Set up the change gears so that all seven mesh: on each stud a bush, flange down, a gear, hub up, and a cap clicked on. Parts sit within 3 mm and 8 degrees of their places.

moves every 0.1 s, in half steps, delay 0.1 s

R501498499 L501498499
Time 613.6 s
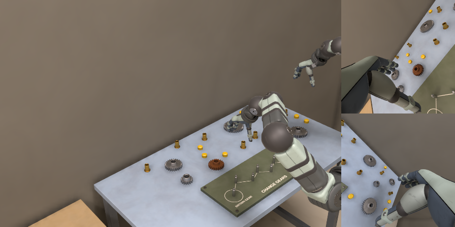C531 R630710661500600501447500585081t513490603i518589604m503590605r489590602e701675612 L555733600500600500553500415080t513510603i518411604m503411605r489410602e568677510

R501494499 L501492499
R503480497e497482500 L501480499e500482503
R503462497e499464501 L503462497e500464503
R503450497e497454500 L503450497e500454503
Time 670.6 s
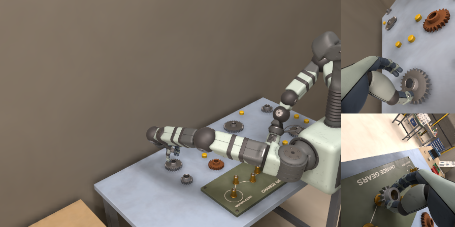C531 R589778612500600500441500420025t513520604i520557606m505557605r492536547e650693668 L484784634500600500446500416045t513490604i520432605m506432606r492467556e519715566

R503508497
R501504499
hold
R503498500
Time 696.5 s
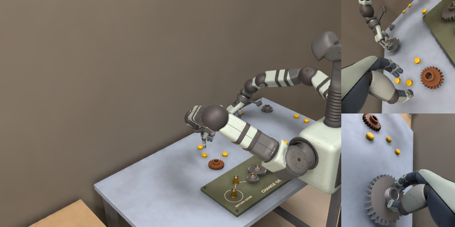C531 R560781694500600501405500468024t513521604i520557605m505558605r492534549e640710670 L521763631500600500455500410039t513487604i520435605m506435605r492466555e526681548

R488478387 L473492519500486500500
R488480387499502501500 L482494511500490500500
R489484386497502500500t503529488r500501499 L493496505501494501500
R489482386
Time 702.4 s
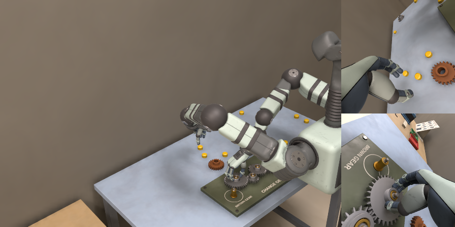C531 R550783596498600502408498462029t512518604i520559605m505560606r492536547e615702650 L515762635500600500465500406039t513487604i520435605m506435605r492466555e525682551

R517472532499506499500t500492500i500508500m500508500r500499504
R527478557499508499500t501492501i500508500m500508500r500498505
R535488577500510500500t501495500m500504500r500498506 L504498501
R543496592500512500500 L509504502500504500500
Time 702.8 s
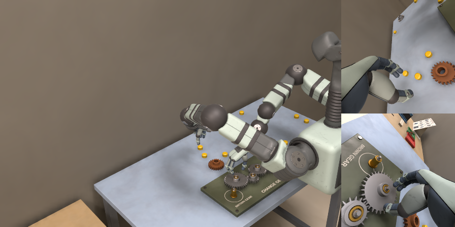C531 R552778603498600501406499465041t512512604i520566606m505567606r492535550e621699655 L515762634500600500465500406039t513487604i520435605m506435605r492466555e525682551

R547500601500514500500r500500503 L513512504500506500500
R547500604500514500500r500500502e582508549 L525520509500510500500
R547500604500514500500e583510542 L538522515500516500500
R547502604499514499500e581512535 L552528523500522500500
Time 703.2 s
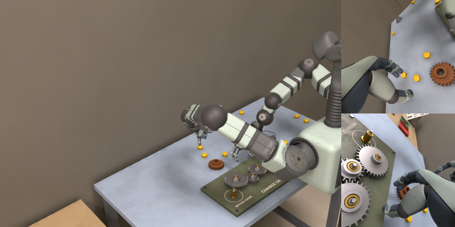C531 R561778623498600501403498474045t513510604i520568606m505568606r492534555e637698665 L517765636500600500461500408039t513487604i520435605m506435605r492466555e525683553

R548502602499514499500e579512528 L564530528500526500500
R547502604500516500500e576512523 L575534533500530500500
R545500602500516500500e572510516 L578538535500532500500
R545500602501514499500e567512512 L571542531500530500500
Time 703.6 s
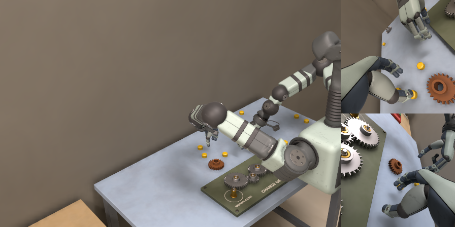C531 R570778645498600501401498485045t513510604i520568606m505568606r492534555e654700672 L530771642500600500445500417039t513487604i520435605m506435605r492466555e527686562

R545500602501514499500 L558542525500526500500
R545500602500514500500 L542540516501520501500
R545500602500514500500 L529538510501518501500
R544500601500514500500 L514530505500512500500
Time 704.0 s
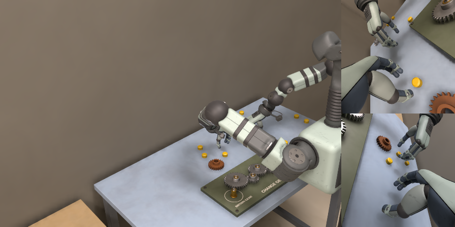C531 R579778667499600501400499495045t513510604i520568606m505568606r492534555e668702674 L542780648500600500430500429039t513487604i520435605m506435605r492466555e530692573

R544500601501516499500 L506524500500508500500
R544500601501516499500 L501512499501504499500
R545500599500514500500
R545500599500514500500e511516502
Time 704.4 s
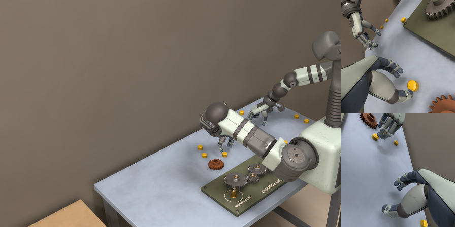C531 R588779689499600501400499506045t513510604i520568606m505568606r492534555e676704674 L544786649500600500425500434039t513487604i520435605m506435605r492466555e530696576

R544502601500514500500e502518504
R544502601501514499500e490514505
R544500601501514499500
R544500598501514499500
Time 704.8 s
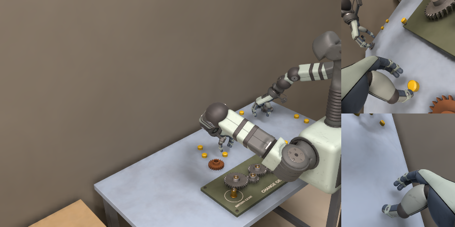C531 R597779711499600500401499516045t513510604i520568606m505568606r492534555e678707674 L544785649500600500425500434039t513487604i520435605m506435605r492466555e530696576

R542500597500514500500
R540502587500514500500
R534504576501512499500
R528506562501510499500
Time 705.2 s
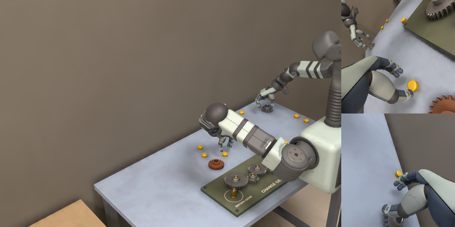C531 R606780732499600499403500526045t513510604i520568606m505568606r492534555e672709675 L544785649500600500425500434039t513487604i520435605m506435605r492466555e530696576

R521508548501508499500
R516510530
R509510516501504501500
R504506504501502501500
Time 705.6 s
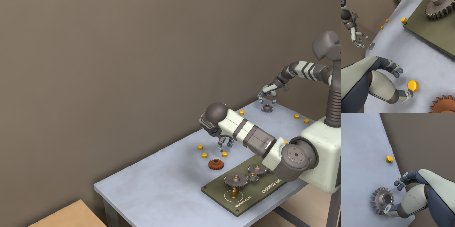C531 R610782743500600499405501531045t513510604i520568606m505568606r492534555e665715676 L544786649500600500425500434039t513487604i520435605m506435605r492466555e530695576

hold
hold
hold
hold
hold
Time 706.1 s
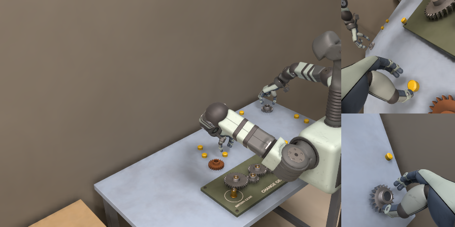C531 R611783744500600500405500532045t513510604i520568606m505568606r492534555e664716676 L544785649500600500425500434039t513487604i520435605m506435605r492466555e530695576

R500496494 L497500495
R498496493
hold
hold
hold
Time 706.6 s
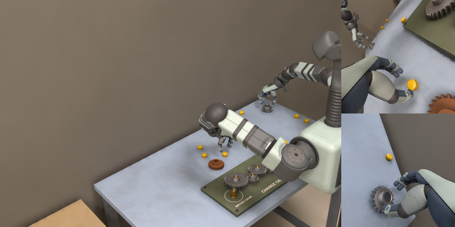C531 R610783744500600500405500532045t513510604i520568606m505568606r492534555e664716676 L544786649500600500425500434039t513487604i520435605m506435605r492466555e530696576

L499518499t500497500i500502500m500503500
L497534497t500495500i500504500m500505500
L497538497t500495500i500504500
L500528497t500495500i500504500m500505500
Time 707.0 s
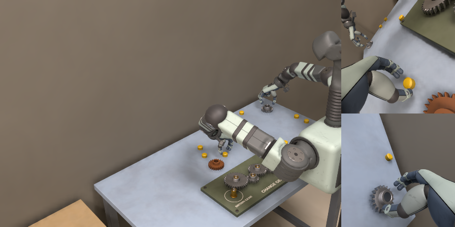C531 R611783744500600500405500532045t513510604i520568606m505568606r492534555e664716676 L543790649500600500425500434033t513484604i520438605m506438605r492466555e530698577

L501516496t500496500i500504500m500505500
L500506497t500496500i500504500m500505500
Lt500496500i500504500m500505500
L500500497500502500500t500496500i500504500m500505500
